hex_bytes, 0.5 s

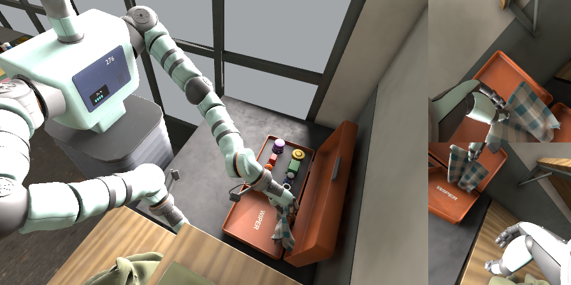R -108 671 224, 0 100 0, 67 0 -74, 36, tips 13 15 104, 18 64 105, 3 64 105. L 185 641 264, 33 93 -18, -81 37 45, 2, tips 13 -30 105, 18 -45 106, 3 -44 105. Base. Camera 1527, -3 77 64, 100 3 0

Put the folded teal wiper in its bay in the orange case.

8008008008008008008B6800800800800800800800800800806ACD9D97C77ED7E4FFF800800800800800800800800800800800800
